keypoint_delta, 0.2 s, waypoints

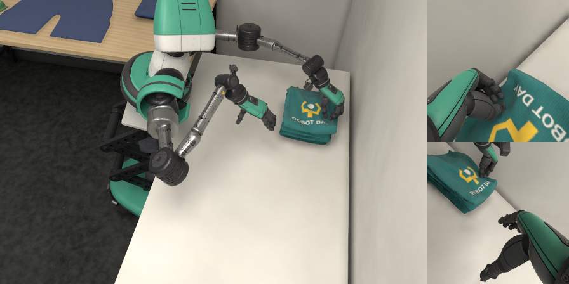R 148 1097 1048, 0 100 0, 100 0 -7, 96, tips 15 -12 123, 21 106 124, 4 106 125, -12 107 122, -28 101 104. L 450 1184 1163, -1 100 -8, -89 3 45, 5, tips 15 -36 125, 21 -56 125, 4 -56 124, -12 -58 122, -27 -60 109. Base. Camera 1268, 0 75 66, 100 0 0

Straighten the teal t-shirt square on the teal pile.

R501500500500500500500501500t500500500i500500500m500500500r500500500l499503498 L506502499496501502505501498t500499500i500499500m500498502r500500500l500500500 B500500500
